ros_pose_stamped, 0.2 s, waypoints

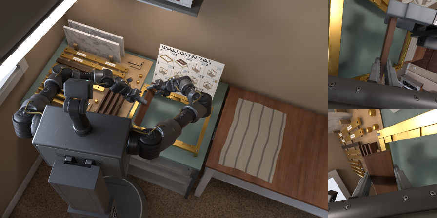R 604 -187 160, 14 69 -71, -15 -70 -70, 49. L 506 -157 175, 2 -72 -70, -14 -69 71, 11. Base. Camera -461 -336 1849, 49 3 -87, 16 -99 5
right_pose: {position: {x: 0.6041, y: -0.1865, z: 0.1598}, orientation: {x: -0.921, y: 0.099, z: -0.037, w: 0.376}}
right_gripper: {position: 0.0493}
left_pose: {position: {x: 0.5063, y: -0.1566, z: 0.1748}, orientation: {x: 0.919, y: -0.060, z: 0.036, w: 0.388}}
left_gripper: {position: 0.0112}
base: {forward: 0.0000, left: 0.0000, turn_left: 0.000}

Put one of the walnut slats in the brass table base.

right_pose: {position: {x: 0.6040, y: -0.1863, z: 0.1603}, orientation: {x: -0.920, y: 0.099, z: -0.037, w: 0.376}}
right_gripper: {position: 0.0397}
left_pose: {position: {x: 0.5062, y: -0.1565, z: 0.1748}, orientation: {x: 0.919, y: -0.061, z: 0.035, w: 0.388}}
left_gripper: {position: 0.0292}
base: {forward: 0.0001, left: 0.0000, turn_left: 0.000}
